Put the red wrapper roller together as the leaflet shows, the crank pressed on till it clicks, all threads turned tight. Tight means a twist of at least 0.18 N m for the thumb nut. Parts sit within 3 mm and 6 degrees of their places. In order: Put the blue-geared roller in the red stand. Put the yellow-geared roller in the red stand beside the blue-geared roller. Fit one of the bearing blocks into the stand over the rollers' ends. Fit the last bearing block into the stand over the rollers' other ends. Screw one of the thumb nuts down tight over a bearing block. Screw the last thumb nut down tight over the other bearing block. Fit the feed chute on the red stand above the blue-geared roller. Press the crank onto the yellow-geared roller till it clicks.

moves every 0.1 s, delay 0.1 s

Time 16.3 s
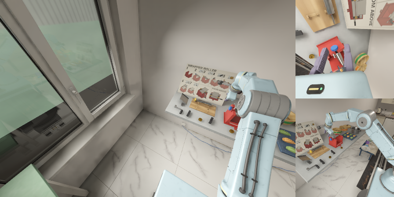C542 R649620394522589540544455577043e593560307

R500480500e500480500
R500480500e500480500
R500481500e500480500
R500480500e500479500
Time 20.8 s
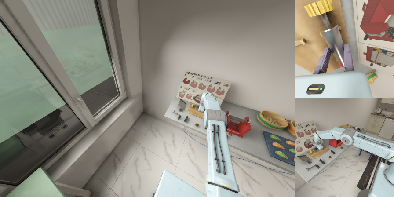C542 R631680419520591535547459579036e589608330

hold
hold
hold
hold
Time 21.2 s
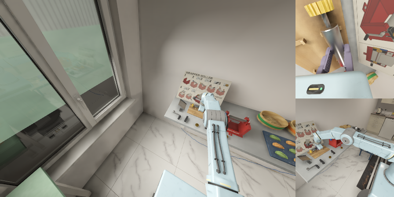C542 R631680419520591535547459579030e589608330

R500500500
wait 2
R500494500
R500486499
R502471494501500499500
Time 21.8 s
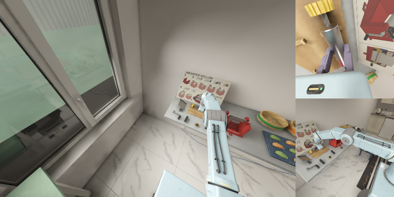C542 R631680419520591535547459579030e589608330

R504459488503500498500
R505450481505499497500
R507450476506499496500
R511453472507500496500
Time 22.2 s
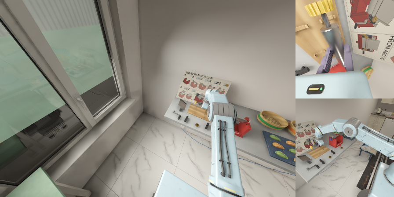C542 R633664414523589540545454577030e587588326

R514458469507500496500
R520465465507499496500
R524474463507499496500
R529484460507500496500
